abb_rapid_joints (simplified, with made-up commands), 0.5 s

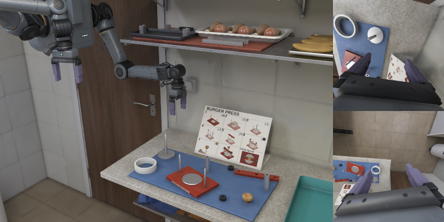R joints 142 58 -132 133 -76 21 52, 360 -300 545, 0 0 -100, -96 -26 0, 94. L joints 20 0 -2 81 4 -101 -2, 547 239 257, 0 0 -100, 0 100 0, 94. Torso joints 771. Base. Camera 1487 -1207 951, -53 76 -38, 82 56 -3
T_ROB_R: MoveAbsJ [142.1,58.3,-132.0,132.7,-76.4,21.4,52.0], v10, fine, tool0;
T_ROB_R: g_MoveTo 94.0;
T_ROB_L: MoveAbsJ [20.3,0.1,-1.9,80.8,3.8,-101.2,-1.9], v10, fine, tool0;
T_ROB_L: g_MoveTo 94.0;
Set_torso [770.9];
Set_base [0.0,0.0,0.0];

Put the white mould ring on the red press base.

T_ROB_R: MoveAbsJ [142.1,58.4,-132.0,132.6,-76.5,21.4,51.9], v50, fine, tool0;
T_ROB_L: MoveAbsJ [20.3,0.0,-2.0,80.8,3.8,-101.1,-1.9], v20, fine, tool0;
Set_base [7.7,-26.9,3.2];
